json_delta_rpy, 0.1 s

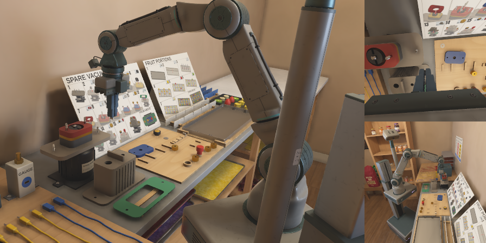R 503 323 192, 0 0 -100, 56 -83 0, 3. Base. Camera -482 594 563, 82 -44 -35, -44 -89 9

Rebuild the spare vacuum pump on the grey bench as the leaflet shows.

{"arm": {"position": {"x": -8.1, "y": 20.7, "z": 5.0}, "grip": 0.00}}
